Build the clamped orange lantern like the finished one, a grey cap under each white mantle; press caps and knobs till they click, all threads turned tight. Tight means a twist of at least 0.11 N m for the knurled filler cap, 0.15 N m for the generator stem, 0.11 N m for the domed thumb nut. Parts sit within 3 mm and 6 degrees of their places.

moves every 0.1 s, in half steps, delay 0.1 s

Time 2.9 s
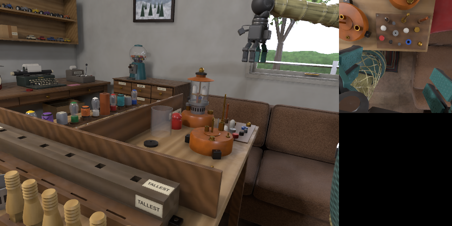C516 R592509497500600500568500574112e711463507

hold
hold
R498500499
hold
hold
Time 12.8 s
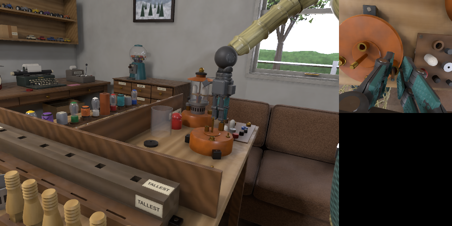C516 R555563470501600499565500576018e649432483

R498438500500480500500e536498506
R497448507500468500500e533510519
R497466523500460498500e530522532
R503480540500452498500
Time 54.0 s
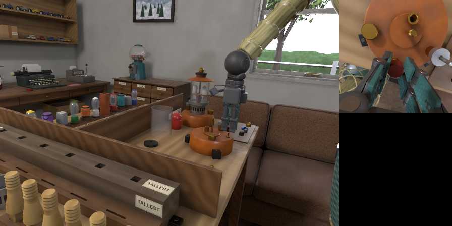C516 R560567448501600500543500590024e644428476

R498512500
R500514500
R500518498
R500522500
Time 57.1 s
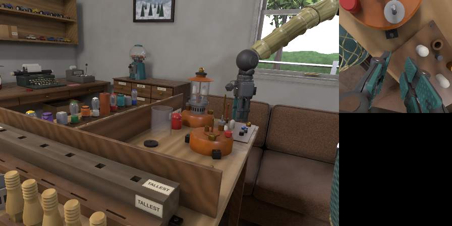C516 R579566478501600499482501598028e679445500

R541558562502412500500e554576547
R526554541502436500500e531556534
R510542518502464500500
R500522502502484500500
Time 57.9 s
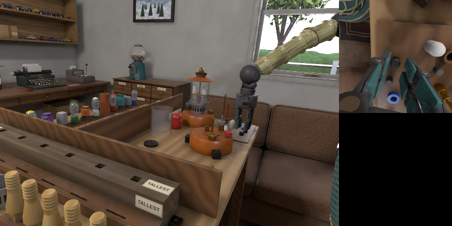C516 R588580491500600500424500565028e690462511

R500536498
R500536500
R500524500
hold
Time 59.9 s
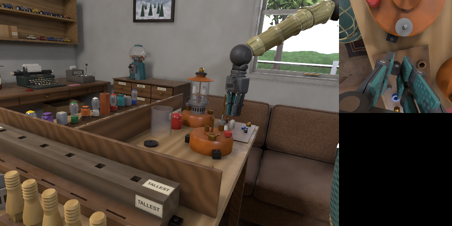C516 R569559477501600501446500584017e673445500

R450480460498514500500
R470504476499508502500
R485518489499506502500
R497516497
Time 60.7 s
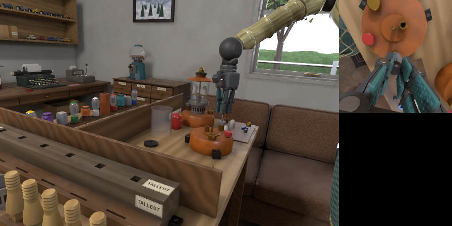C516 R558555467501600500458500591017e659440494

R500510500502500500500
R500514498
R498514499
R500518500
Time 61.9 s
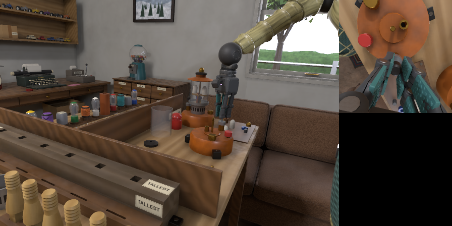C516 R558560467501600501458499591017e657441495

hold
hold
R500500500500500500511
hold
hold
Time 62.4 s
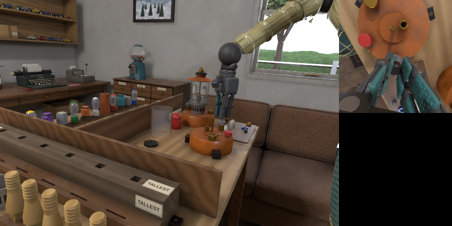C516 R558560467501600501458499591017e657441495

hold
hold
hold
hold
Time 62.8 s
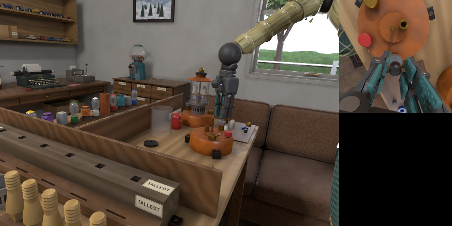C516 R558560468501600501458499591028e657441495

hold
hold
hold
hold
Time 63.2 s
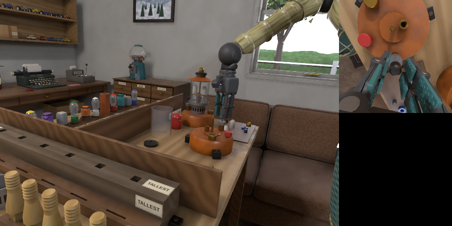C516 R558560468501600501458499591028e657441495

R500476498500502500520
R500452498500506500540
R500428498500522500540e528474479
R500416500500534498540e530468470
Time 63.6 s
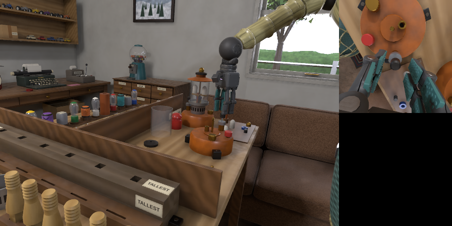C516 R558553467501600501462499593056e659439493

R500426500500532498521e526470471
R500448498500522500500
R500476498500510500500
R500494500
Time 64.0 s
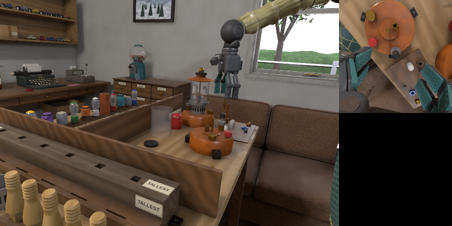C516 R558539467501600501482499598089e665433488

hold
R500500500
B500500501
B500500505
B500500514
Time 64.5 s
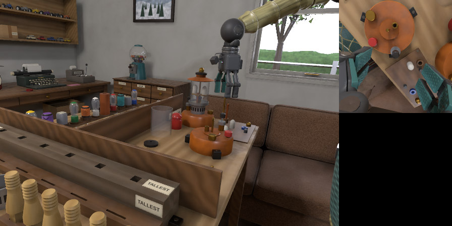C516 R558539467501600501482500598089e665433487

B500500524
R497500497 B500500533
B500500542
R498500499 B500500551
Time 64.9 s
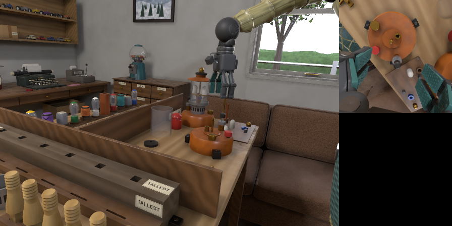C516 R550539461501600501475500597089e656433488

R498500499 B500500559
B500500565
B500500570
R500500498 B500500575
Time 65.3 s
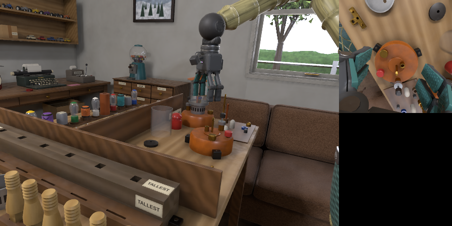C516 R532539442501600501459500591089e631433487

B500500578
B500500580
R500498498 B500500581
B500500581
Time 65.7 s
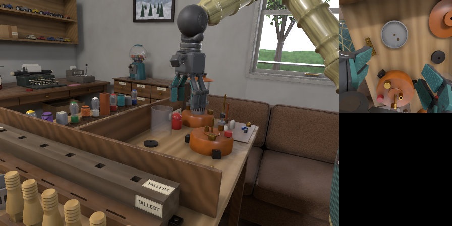C516 R513539413501600501439500579089e600433479

B500500579
B500500577
B500500572
B500500567
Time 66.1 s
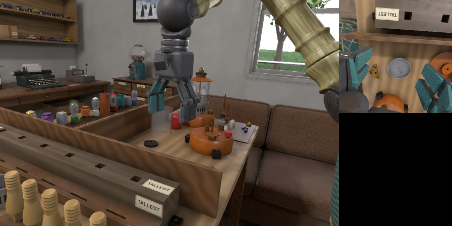C516 R502539378501600502422500563089e570432463

B500500560
B500500553
R500500502 B500500545
B500500537
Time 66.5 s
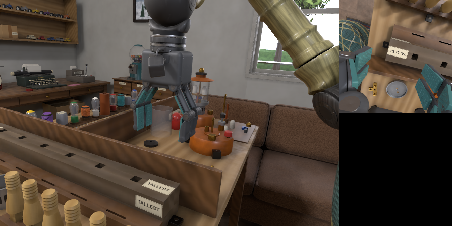C516 R499539351500600502412500547089e550432447

B500500527
B500500517
R501500504 B500500508
hold
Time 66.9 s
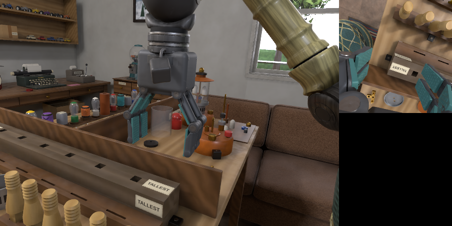C516 R499539338500600502408500539089e542432438

hold
hold
hold
R472488511500504500500
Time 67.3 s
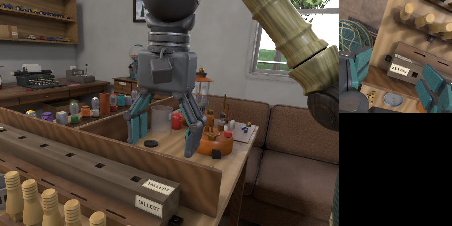C516 R499539338500600502408500539089e542433438

R442478524500508500500
R412474535500512500500
R395476541500514500500e480522513
R385480543500518500500e473526508
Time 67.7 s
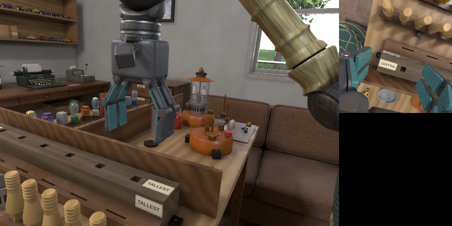C516 R485535344501600502411500545089e541434440

R381488546500522500500e471526501
R381496544500522502500e469524491
R381502544500522502500e466526485
R383510544500524502500e461530482
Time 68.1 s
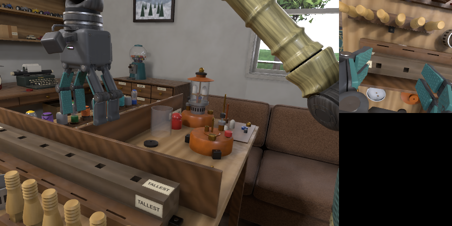C516 R459533353501600501419501558089e534440441

R383518546500524502500e458534479
R383526544500524502500e455538474
R385534543500524502500e450544473
R389542543501524504500e448550471
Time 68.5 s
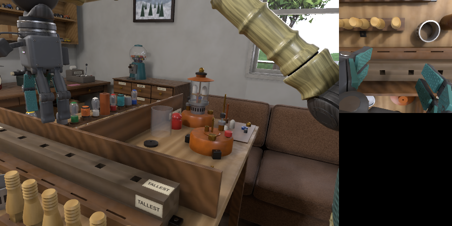C516 R434537363502600500431501572089e525448436

R393548542501522504500e448554469
R400556538500518502500e447558467
R413558531500516502500e451558468
R441554520501512504500e464546480
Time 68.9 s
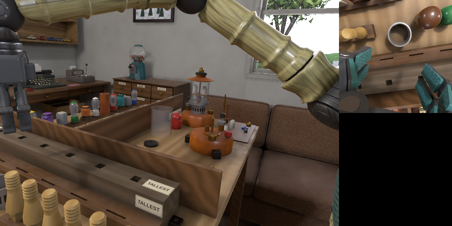C516 R412548372502600500442501582089e514460430

R469544509501506504500
R488536503500504502500
R498532499500504502500
R501522496
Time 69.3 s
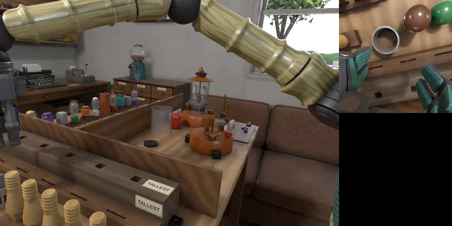C516 R405558374502600501447500585089e508468427

hold
R502498500
hold
R500502498
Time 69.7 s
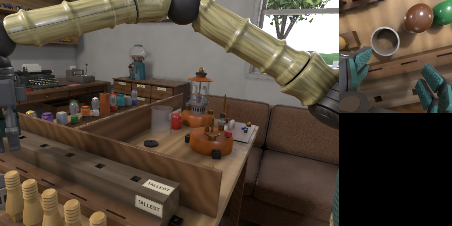C516 R406559374501600501447500585089e508468426

R498518484500498500500
R499536467500494500500
R496552456502490500500
R495560452500488500500
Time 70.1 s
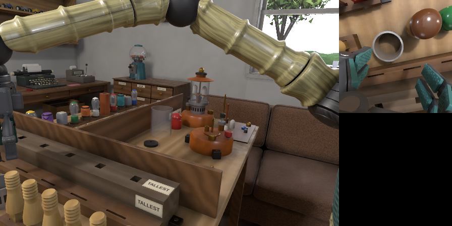C516 R405565370501600501445500583089e506470424

R498552464500492500500e481530480
R500536482500496500500
R501516494
R501504496
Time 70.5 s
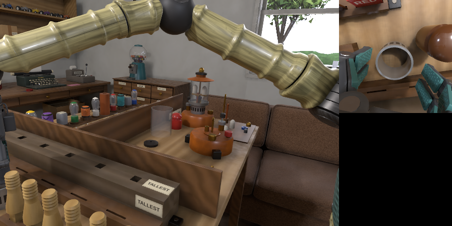C516 R404575364502600501440500580089e502476419

hold
R501498498500498500500
hold
hold
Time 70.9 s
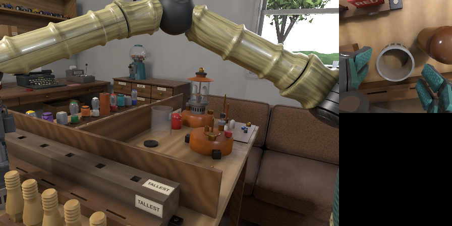C516 R405575363501600501440500580089e502476419

R500520502
R503540503500502502500
R502544501
R500530500
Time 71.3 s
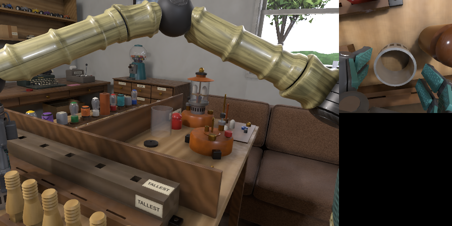C516 R405580363501600501440499580089e501477418

R500512498
hold
hold
R502498500500500500460
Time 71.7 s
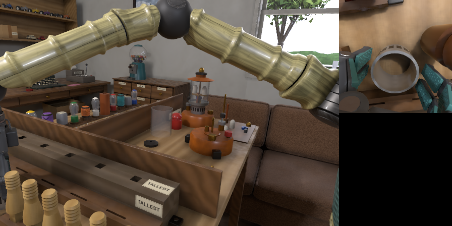C516 R405583363501600501440499580089e501479418

R502500500500500500460
R500500500500500500460
R500498500500500500460
R500498500500500500490
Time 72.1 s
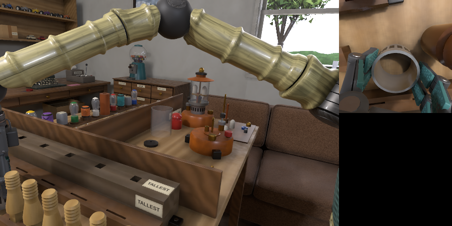C516 R405583363501600501440500580071e501479418

R500498500500500500490
R500498498500500500490
R501500498
hold
hold
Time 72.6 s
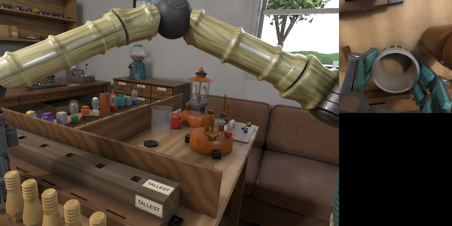C516 R405583363501600501440499580071e501479418

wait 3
R500466500500498500500
R500432500500496500500e512476509
R505398497500492500500e519462512
R515386494500488500500e525452511
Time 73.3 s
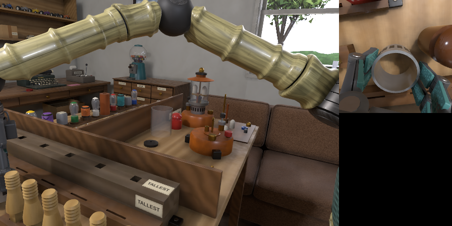C516 R404576363501600501439500579071e502476419

R535384484500484500500e534438515
R560392474500484500500e541432517
R580404465501482498500e546432520
R593416458501480498500
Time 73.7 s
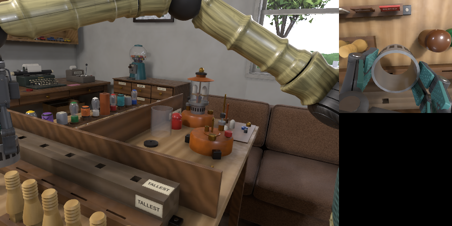C516 R412552360500600501431499572071e510463423

R600428454500480498500
R607438450500480498500
R613448449500478498500e545452518
R615458448501478498500e543458519
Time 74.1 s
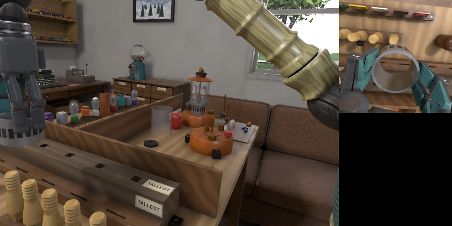C516 R433536351500600501421499561071e521449427

R617468448501478498500e540462513
R619476447500478498500
R623484445500480498500
R623492445500480498500e531470499
